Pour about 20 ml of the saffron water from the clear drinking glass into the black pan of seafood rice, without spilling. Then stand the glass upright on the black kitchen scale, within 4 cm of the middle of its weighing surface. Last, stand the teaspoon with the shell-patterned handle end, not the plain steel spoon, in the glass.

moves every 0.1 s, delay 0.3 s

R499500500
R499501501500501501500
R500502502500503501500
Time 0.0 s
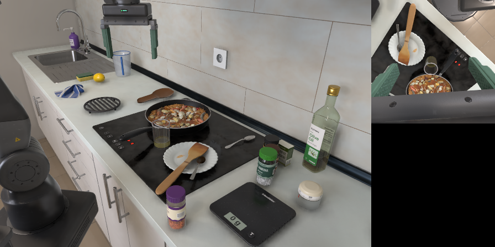C527 R465544433500600500401500513110e383496393

R501505503500506503500
R500509504500509506500
R500512505500512507500
R500513506500514508500
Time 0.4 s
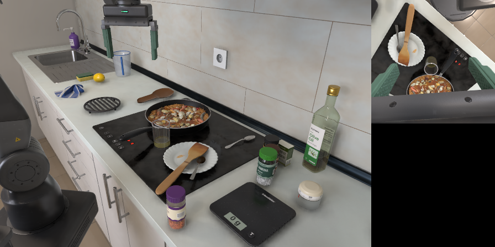C527 R465545434499600500401499517110e383496394

R500514507499516509500
R501514507499516510500
R501514507500516510500
R501514507500516509500
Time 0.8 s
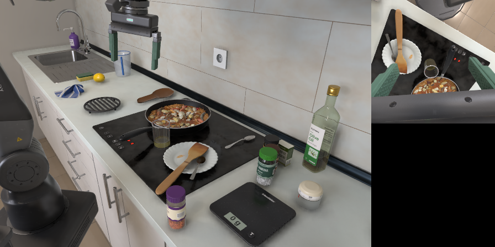C527 R466551437485599501409486539110e390496398

R500514508500515509500
R500514508500515509500
R501513508500516509500
R501513507500516509500
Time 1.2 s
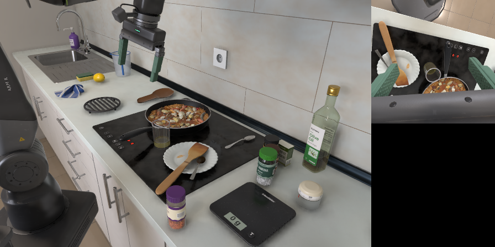C527 R466558440472596506424474559110e397496403

R501514508500516509500
R501514508499516509500
R501513508499515509500
R501513508500515509474
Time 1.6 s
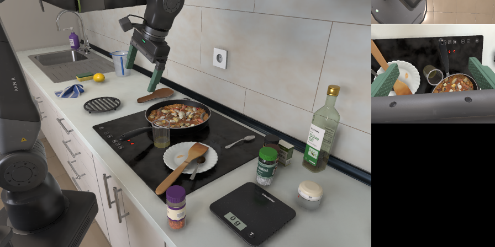C527 R467563443462592513442465574110e401496405

R501513508500516509500
R501513508500516509500
R501513508500516509500
R502514508500516509500
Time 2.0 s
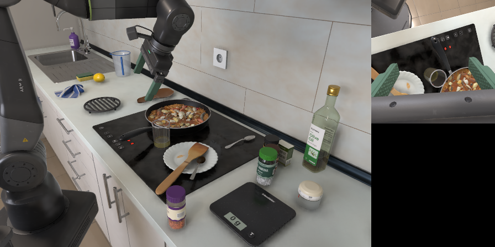C527 R468570447453585524471459586110e409497408

R502513508500516509500
R502513509500516509500
R502513509500515509500
R502513508500515509500
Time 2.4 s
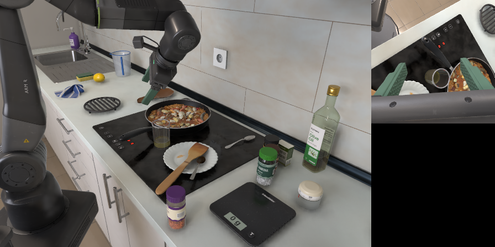C527 R469576451448578536499457590084e414498409

R502513508500516509500
R502513508500516509500
R503513508500516509500
R503513509499516509500
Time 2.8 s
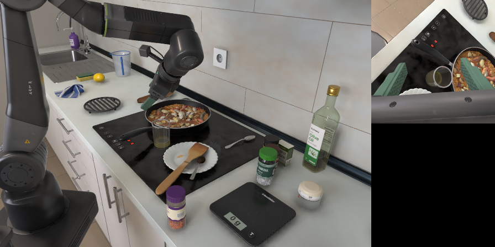C527 R471582454447571547523459588084e418499410

R503513509499516509500
R503513508500516508500
R504514507500516508500
R504514508500516509500
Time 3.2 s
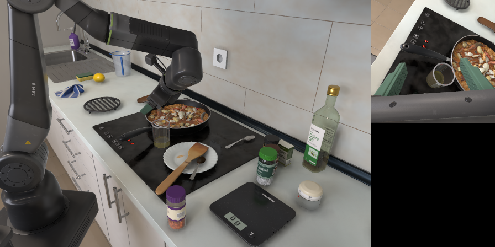C527 R472588458451564559549465580084e422500410

R504513508500516509500
R504513508500516509500
R504513508500516509500
R504514508499515509500
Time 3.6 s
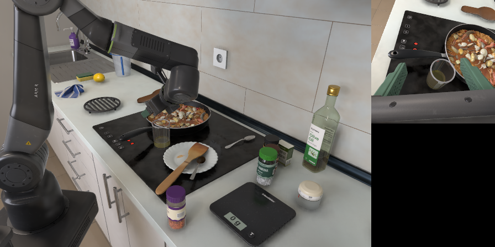C527 R475595462459557571574475562084e426502410

R504514507499515509500
R504513507500516509500
R504512507500515508500
R504511506500513507500
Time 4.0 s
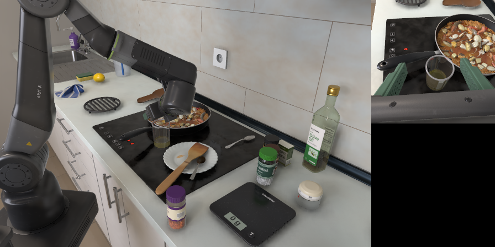C527 R477601465469553579589488543084e429503410

R503509504500510505500
R501505502499507503500
R500502501
R499501501500501501500
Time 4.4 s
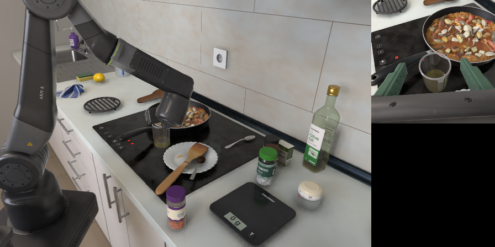C527 R479606468479550584597498526084e431504410

hold
hold
hold
hold
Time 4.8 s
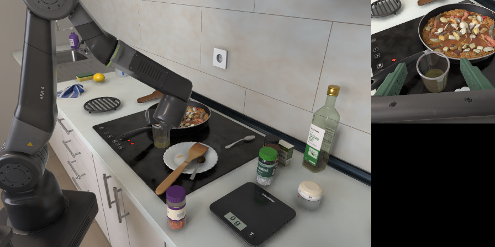C527 R479607468481550585598500521084e432504410

hold
R498499500
hold
R498499500
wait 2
R499504501
R498510503
R497519506
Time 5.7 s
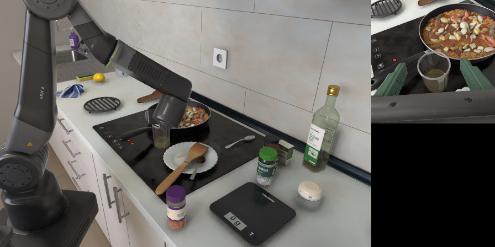C527 R479607468481550585598500521084e431504410

R497527508
R496531510
R496530510
R496525510
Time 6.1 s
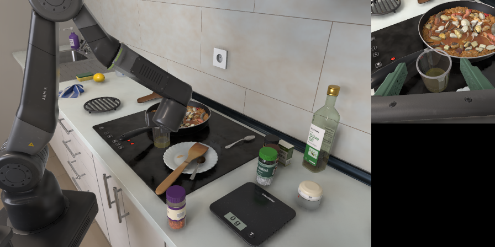C527 R478613470481550585598500521084e438507413

R496520511
R496517511
R497515510
R498510507
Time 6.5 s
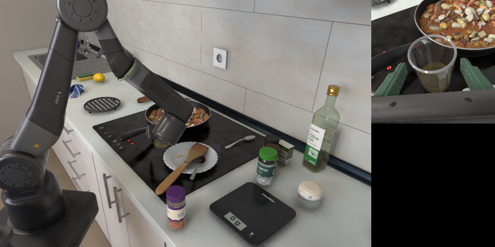C527 R477625474481550585598500521084e445511417

R498505504
R498502501
R499500500
hold
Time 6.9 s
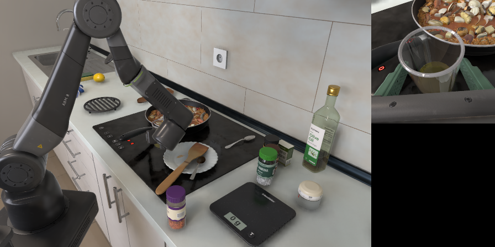C527 R476631478481550585598501521084e450515421

hold
R499500500500500499466
hold
R499499500500500500500
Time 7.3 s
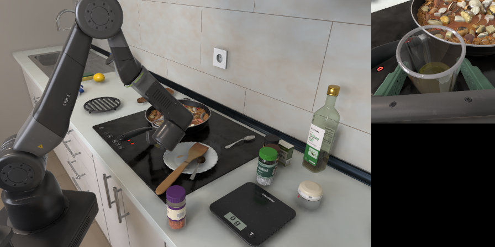C527 R476632479481550585598500521084e451515421

hold
hold
hold
hold
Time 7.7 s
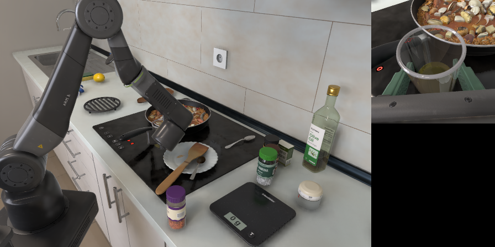C527 R476632479482550585598500521063e450515421

R499494500499500500500
R499487500498500499500
R498476501497500499500
R499468502495500499500
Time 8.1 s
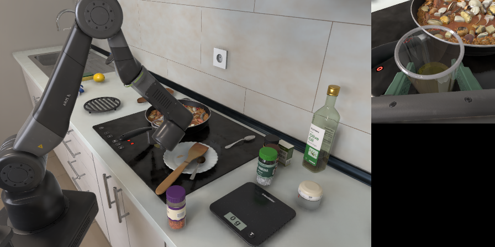C527 R476631479482551584598500521063e449515421

R501468504492500498500
R502475505489500498500
R505485508487500497500
R508493511485500496500
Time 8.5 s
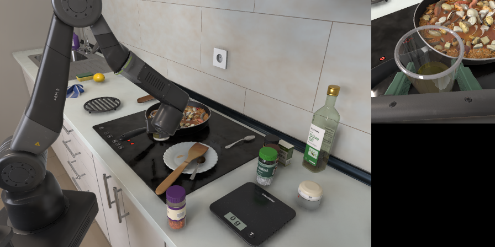C527 R476619480483558580598500521063e436507419

R509497512483500496500
R509499512482500496500
R509500512483500496500
R509500512483500496500
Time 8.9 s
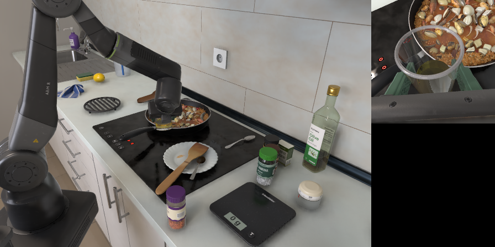C527 R479615484485573567598500521063e428504420

R509500512482500496500
R509501512482500496500
R509502512483500496500
R508502512483500496500
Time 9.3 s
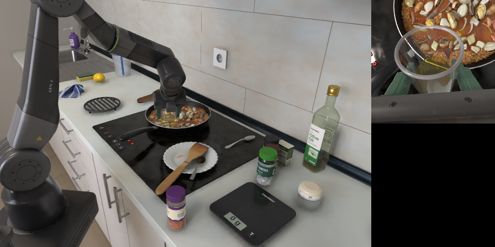C527 R484616489490589545598500522063e425505427

R508502511482500496500
R508503510483500496500
R508503509485500496500
R507502508487500496500
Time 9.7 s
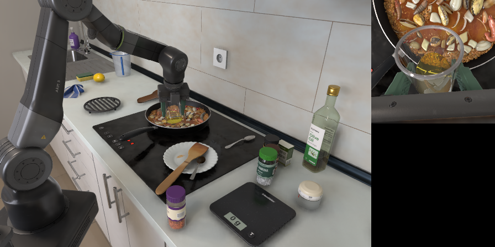C527 R488617495496599515598501522063e427510440

R504501505491500498500
R501500502495500499500
R500498500498500499500
hold
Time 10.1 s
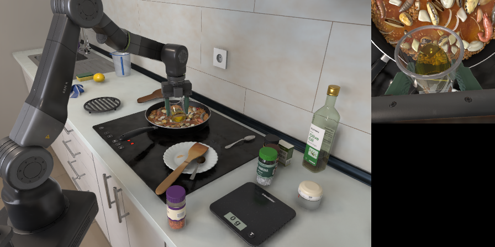C527 R492619499501600495598500521063e430515449

hold
hold
hold
R499499500498500500500
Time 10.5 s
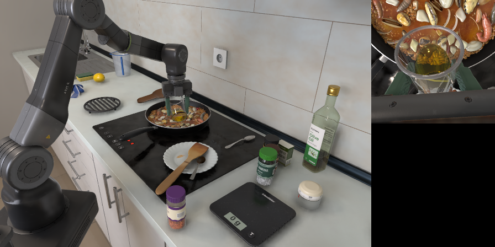C527 R492619499502600493598500521063e430516450

R499500500496500499500
R498501501493500498500
R498501501490500498500
R498500501491500498500
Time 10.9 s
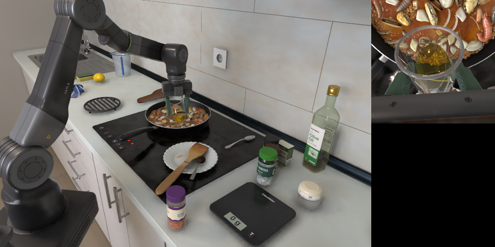C527 R492619500502600491598500521063e430516450

R499500501493500498500
R498500500494500499500
R498500500495500499500
R499500500495500499500
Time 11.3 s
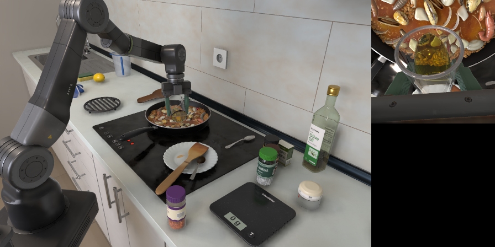C527 R492620501505597478598500522063e430520456

R499499500495500499500
R499500500496500499500
R498500500497500499500
R499499500498500499500
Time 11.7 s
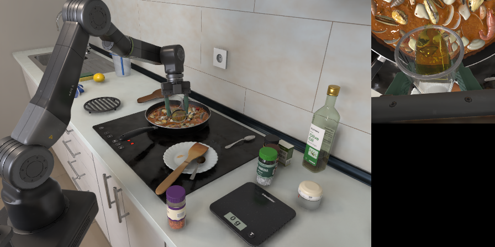C527 R492620501506595470598500521063e431522460

hold
hold
hold
hold
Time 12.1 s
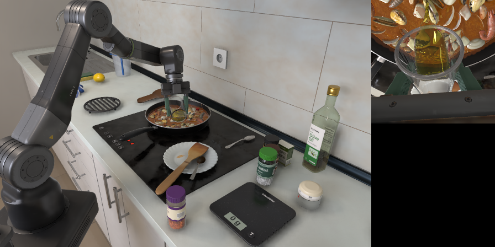C527 R492621501507594467598500521063e431523461

hold
hold
hold
hold
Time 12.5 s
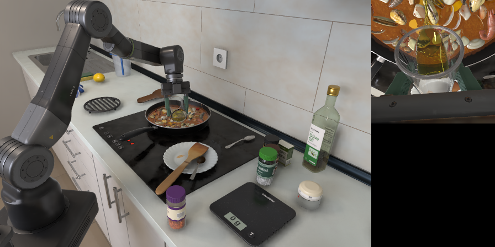C527 R492621501507594467598500521063e431523461

hold
hold
hold
R499497499501500500500
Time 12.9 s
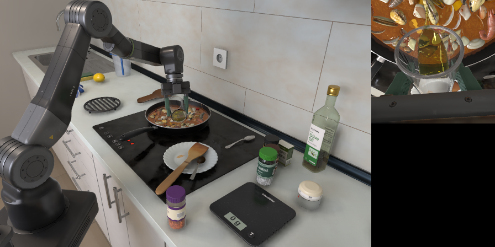C527 R492621501507594467598500521063e431523461

R499496498503500501500
R499493497507500501500
R499491497510500502500
R499489497513500503500
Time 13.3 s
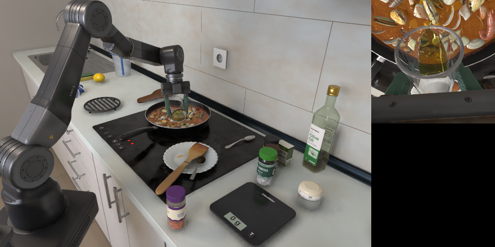C527 R492620501507595469598500521063e431523460

R500488496515500503500
R500487495516500503500
R502487492516500503500
R506487485515500503500
